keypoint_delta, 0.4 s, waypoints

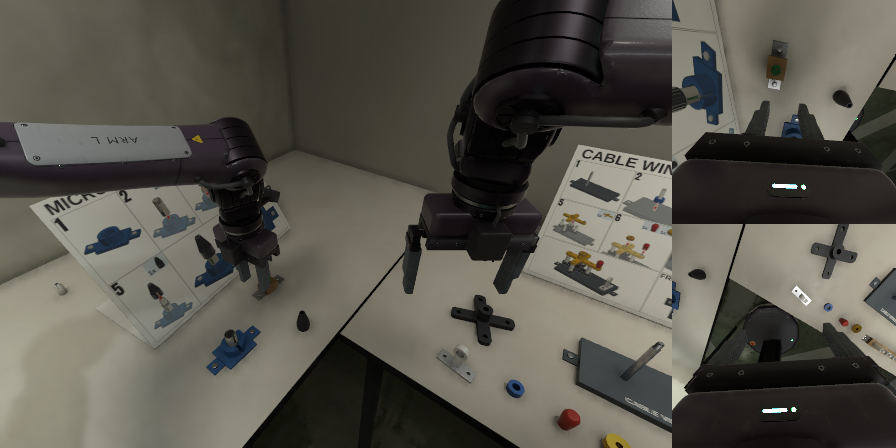R 155 289 272, 0 100 0, 100 0 0, 110. L -159 432 414, 0 100 -1, 86 0 -51, 40. Base. Camera 1307, 0 58 81, 100 0 0

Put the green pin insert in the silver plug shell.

R500500499 L511512544497500496504499507 B500500500
